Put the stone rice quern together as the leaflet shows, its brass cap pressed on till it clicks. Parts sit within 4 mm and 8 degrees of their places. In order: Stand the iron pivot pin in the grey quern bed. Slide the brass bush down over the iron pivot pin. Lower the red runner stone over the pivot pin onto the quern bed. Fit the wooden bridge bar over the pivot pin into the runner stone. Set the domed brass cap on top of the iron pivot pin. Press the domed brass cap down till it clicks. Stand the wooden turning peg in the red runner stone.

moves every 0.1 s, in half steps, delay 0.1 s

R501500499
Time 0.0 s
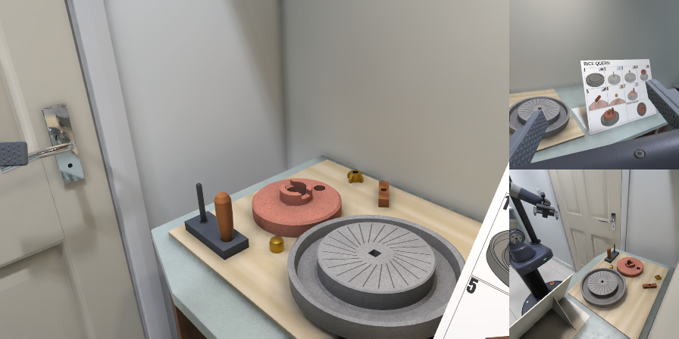C527 R452532331599507510512457410110e425471271

B504502500
B515506500
B529512500
B541517500
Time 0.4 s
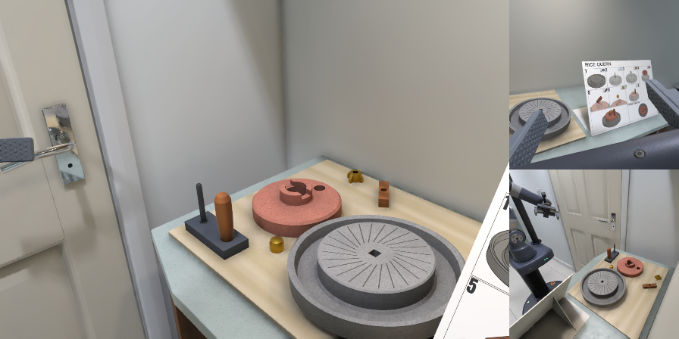C527 R455532336599507510512458410110e428471277

B548520500
B552521500
B552521500
B546519500
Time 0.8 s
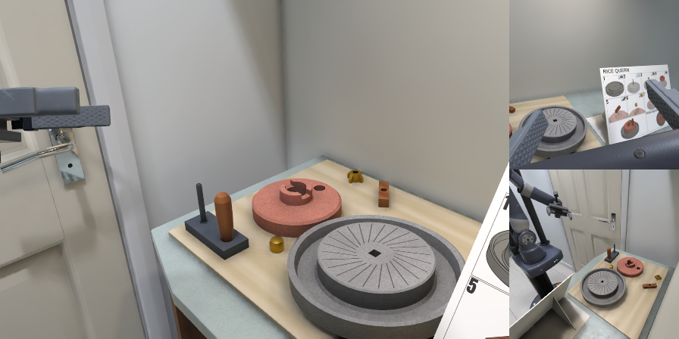C527 R468532357599507510512457410110e441471297

B537516500
B525511500
hold
hold
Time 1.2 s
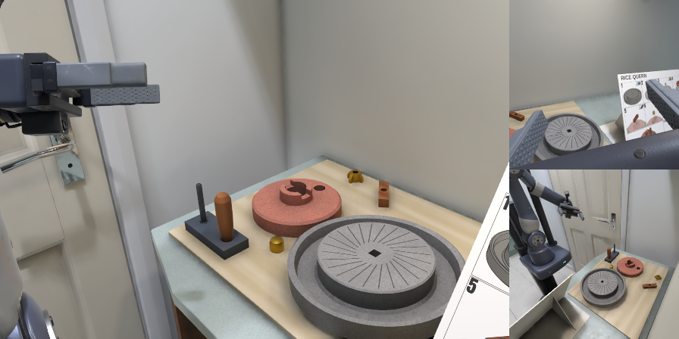C527 R475532368599507510512457410110e447471308

hold
hold
hold
hold
